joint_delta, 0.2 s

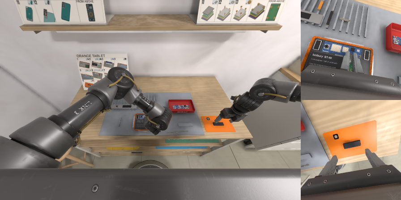R joints 98 66 -124 109 -64 -5 -50, 414 -472 80, 0 0 -100, 1 -100 0, 86. L joints 82 -17 -126 100 -82 -46 38, 460 -16 36, 61 1 -79, 1 -100 -1, 9. Torso joints 780. Base. Head 0 52. Camera 125 0 669, 61 0 -79, 0 -100 0

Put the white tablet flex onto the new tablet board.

L496501498494506498492498 B500500500
